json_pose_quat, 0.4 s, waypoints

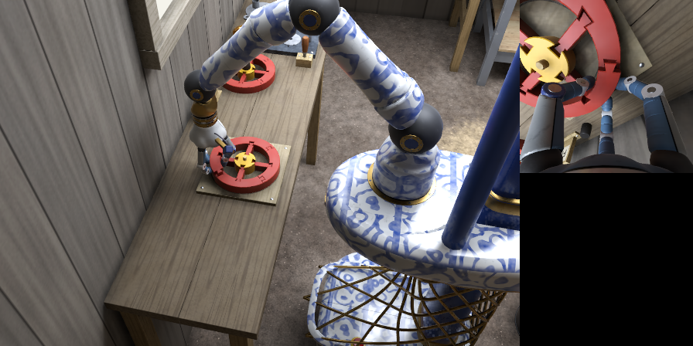R 536 1 40, -3 2 -100, 93 36 -2, 29, tips 0 -27 147, 18 11 146, -16 11 145. Base. Camera 173 880 1047, 17 -65 -74, -97 -24 -2
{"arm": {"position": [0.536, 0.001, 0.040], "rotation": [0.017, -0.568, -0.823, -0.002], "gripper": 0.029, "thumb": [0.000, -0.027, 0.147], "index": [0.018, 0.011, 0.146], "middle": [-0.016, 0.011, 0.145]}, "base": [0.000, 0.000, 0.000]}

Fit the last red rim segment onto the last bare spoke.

{"arm": {"position": [0.536, 0.001, 0.029], "rotation": [0.013, -0.564, -0.826, -0.001], "gripper": 0.013, "thumb": [0.000, -0.015, 0.143], "index": [0.015, 0.003, 0.143], "middle": [-0.015, 0.003, 0.143]}}
